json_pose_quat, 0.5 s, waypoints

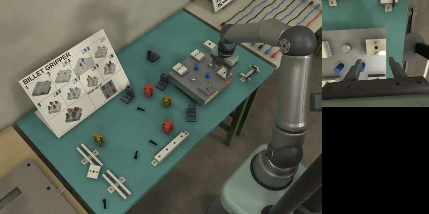R 468 -205 139, 1 -1 -100, -100 -4 -1, 66. Base. Camera -17 663 1251, 40 -40 -82, -71 -71 0
{"arm": {"position": [0.468, -0.205, 0.139], "rotation": [0.000, -0.721, 0.693, -0.004], "gripper": 0.066}, "base": [0.000, 0.000, 0.000]}

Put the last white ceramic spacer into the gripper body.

{"arm": {"position": [0.489, -0.034, 0.150], "rotation": [0.000, -0.873, 0.487, -0.036]}}
